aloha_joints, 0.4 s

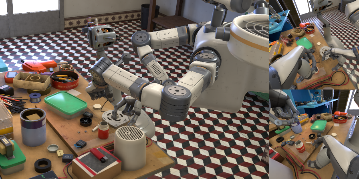R joints 79 -8 -121 117 -164 100 -1, 331 144 68, 34 62 -71, 90 -44 4, 59, tips 15 10 124, 24 83 125, 6 83 125, -10 40 66, -21 39 59. L joints 84 76 -83 107 118 -65 -10, 377 196 176, -34 -23 -91, -72 69 8, 0, tips 18 -40 107, 20 -51 108, 6 -45 63, -10 -43 56, -22 -42 51. Torso joints 361. Camera 151 1304 826, 11 -88 -47, -98 -17 9
[1.474, 1.326, -1.442, 1.874, 2.056, -1.136, -0.171, 0.00, 0.018, -0.040, 0.107, 0.020, -0.051, 0.108, 0.006, -0.045, 0.063, -0.010, -0.043, 0.056, -0.022, -0.042, 0.051, 1.373, -0.145, -2.119, 2.040, -2.866, 1.744, -0.019, 0.61, 0.015, 0.010, 0.124, 0.024, 0.083, 0.125, 0.006, 0.083, 0.125, -0.010, 0.040, 0.066, -0.021, 0.039, 0.059, 0.361]

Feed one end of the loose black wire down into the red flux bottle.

[1.503, 1.309, -1.445, 1.911, 1.971, -1.158, -0.070, 0.00, 0.018, -0.045, 0.104, 0.021, -0.046, 0.105, 0.006, -0.045, 0.063, -0.010, -0.043, 0.056, -0.021, -0.041, 0.051, 1.373, -0.146, -2.120, 2.040, -2.866, 1.744, -0.019, 0.61, 0.015, 0.010, 0.124, 0.024, 0.083, 0.125, 0.006, 0.083, 0.125, -0.010, 0.040, 0.066, -0.021, 0.040, 0.059, 0.361]
